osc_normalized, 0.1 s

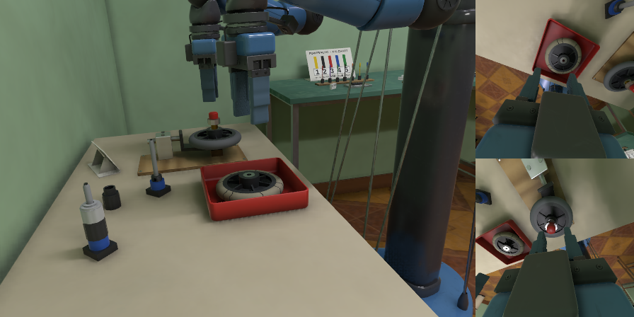R 472 -131 153, 0 0 -100, -48 -88 0, 37. L 500 129 165, 0 0 -100, 0 -100 0, 54. Base. Camera 754 642 298, -38 -86 -35, -90 42 -6

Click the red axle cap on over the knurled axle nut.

[-0.021, -0.118, 0.026, 0.001, -0.003, 0.095, -0.65, 0.000, 0.000, 0.000, 0.000, 0.000, 0.000, -0.16, 0.000, 0.000, 0.000]
